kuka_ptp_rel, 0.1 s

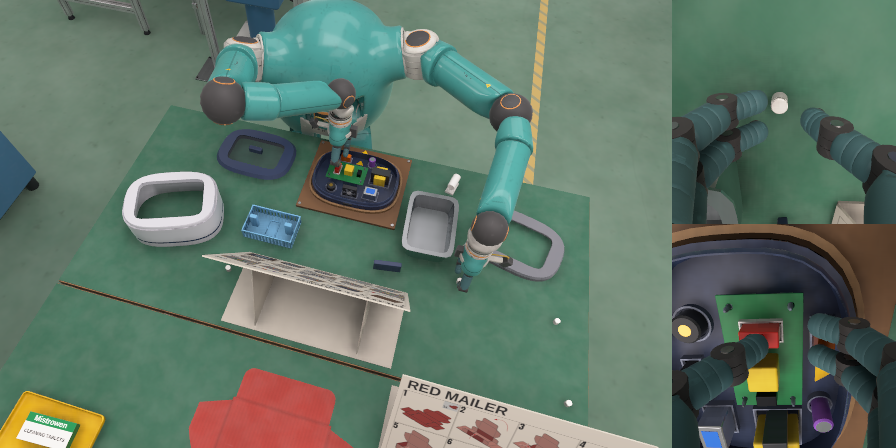R joints 143 39 -91 134 -76 68 141, 270 6 58, 3 -1 -100, -94 34 -3, 25, tips 0 -19 143, 12 24 146, -12 24 147. L joints 121 61 -94 63 -74 82 7, 649 279 39, 0 -1 -100, 94 -34 0, 21, tips 0 20 146, 12 -19 147, -12 -18 147. Torso joints 352. Base. Camera 1114 -71 1100, -52 4 -86, 7 100 0

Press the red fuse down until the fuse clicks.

R: PTP_REL {A1 0.85, A2 0.24, A3 1.16, A4 0.17, A5 1.53, A6 0.52, A7 0.07}
R: GRIP(39.1)
R: SET_thumb({thumb_x 0.0, thumb_y -1.4, thumb_z 0.4})
L: PTP_REL {A1 -0.34, A2 0.02, A3 -0.02, A4 0.27, A5 -0.15, A6 -0.43, A7 0.17}
L: GRIP(9.8)
